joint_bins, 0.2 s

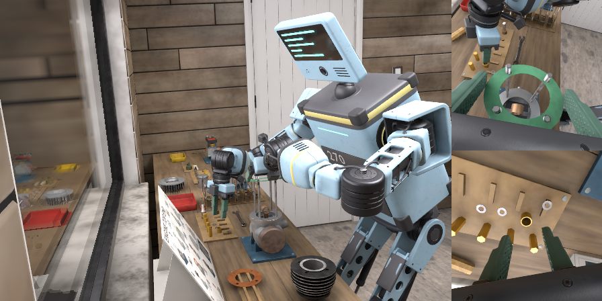R joints 63 42 -39 110 52 -99 23, 494 -257 84, 15 6 -99, -35 94 0, 42. L joints 104 31 -79 118 96 -49 161, 388 -64 263, -12 -78 -61, -99 16 -1, 104. Torso joints 405. Base. Camera 960 1148 672, -33 -92 -23, -93 35 -6

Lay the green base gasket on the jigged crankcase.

128 128 128 128 128 128 128 97 123 128 125 127 124 131 125 238 128 128 128 128
